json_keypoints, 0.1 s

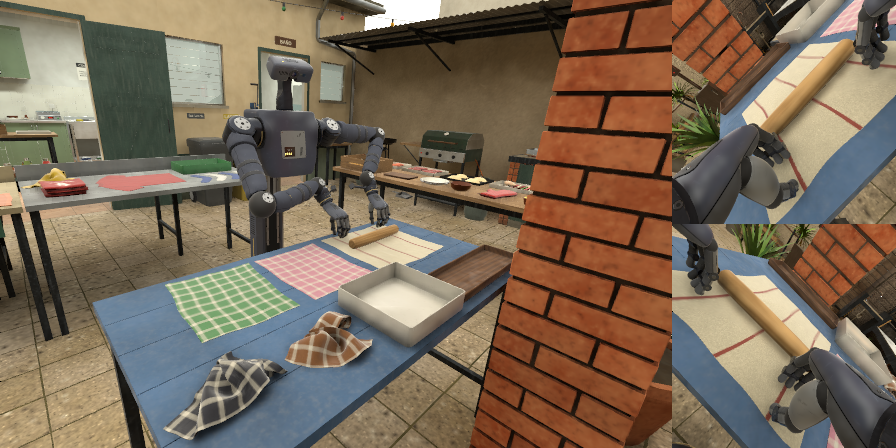R 344 81 28, 4 1 -100, 96 26 4, 31, tips 15 24 124, 21 70 125, 4 70 125, -12 71 122, -28 73 109. L 340 316 27, 4 0 -100, -98 19 -3, 31, tips 15 -24 124, 21 -70 126, 4 -70 126, -12 -71 122, -28 -73 109. Base. Camera 1330 -852 529, -70 64 -32, 67 74 4
{"right": {"points": [339.3, 79.1, 147.9, 319.9, 74.2, 26.9, 368.8, 87.6, 29.2], "thumb": [15.1, 24.0, 124.2], "index": [20.9, 69.9, 125.2], "middle": [4.1, 69.5, 125.4], "ring": [-12.4, 70.8, 121.7], "little": [-27.6, 72.8, 109.4]}, "left": {"points": [336.1, 315.7, 147.0, 315.2, 320.4, 26.2, 365.3, 311.0, 27.9], "thumb": [14.8, -23.8, 124.4], "index": [20.9, -69.8, 125.6], "middle": [4.1, -69.8, 125.7], "ring": [-12.3, -70.8, 122.0], "little": [-27.7, -72.9, 109.1]}, "base": [0.0, 0.0, 0.000]}

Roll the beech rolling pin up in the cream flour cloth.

{"right": {"points": [339.4, 79.3, 145.8, 320.0, 74.3, 24.8, 368.9, 87.7, 27.0], "thumb": [15.3, 23.9, 124.2], "index": [20.9, 70.0, 125.2], "middle": [4.1, 69.4, 125.4], "ring": [-12.5, 70.7, 121.8], "little": [-27.5, 73.0, 109.3]}, "left": {"points": [336.1, 315.9, 145.8, 315.3, 320.6, 25.0, 365.5, 311.1, 26.8], "thumb": [14.7, -24.0, 124.9], "index": [20.9, -70.1, 125.6], "middle": [4.1, -69.2, 125.2], "ring": [-12.3, -70.7, 122.1], "little": [-27.6, -72.7, 109.0]}, "base": [-0.1, 0.0, -0.001]}
